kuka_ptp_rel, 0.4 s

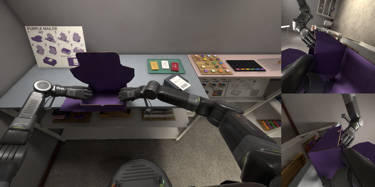R joints 59 27 -74 95 62 -37 -45, 503 49 806, 51 19 -84, -13 98 15, 14, tips 16 34 123, 21 63 125, 4 62 125, -12 60 122, -28 61 109. L joints 38 40 -20 69 100 -80 -120, 544 285 799, 51 -31 -80, 31 94 -17, 0, tips 16 -44 123, 21 -56 126, 4 -55 125, -12 -54 121, -29 -54 110. Torso joints 255. Base. Head -5 47. Camera 104 -7 1339, 63 -6 -77, -8 -100 1

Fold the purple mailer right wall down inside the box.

R: PTP_REL {A1 -0.07, A2 0.12, A3 0.00, A4 0.14, A5 -0.06, A6 0.02, A7 0.03}
R: GRIP(0.0)
R: SET_thumb({thumb_x 0.6, thumb_y 5.7, thumb_z -1.3})
R: SET_index({index_x 0.0, index_y -3.0, index_z -0.7})
R: SET_middle({middle_x 0.0, middle_y -2.2, middle_z -1.1})
R: SET_ring({ring_x -0.1, ring_y -1.2, ring_z -1.0})
